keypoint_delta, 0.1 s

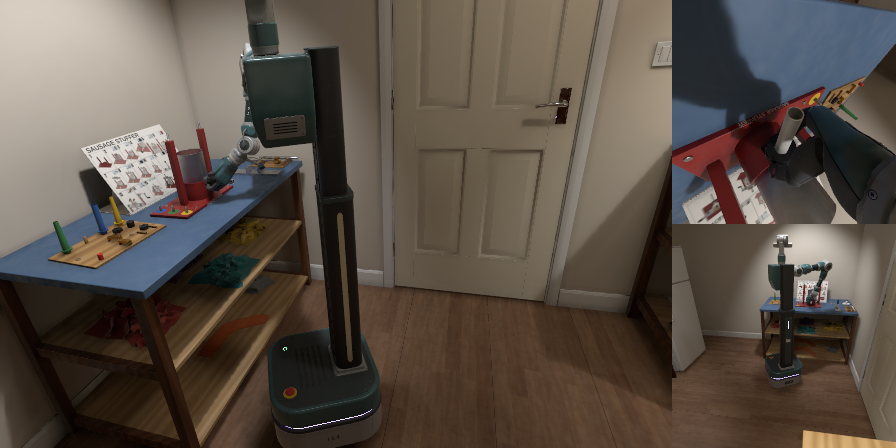R -537 508 1554, -80 34 50, -24 58 -78, 43, tips 15 17 124, 25 75 125, 6 76 125, -10 42 57, -21 41 52. Base. Camera 1349, -3 43 90, 100 7 0

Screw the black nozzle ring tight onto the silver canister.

R504494514490534471493492482t502521496i498489498m500489498r499501499l500500500 B500500500
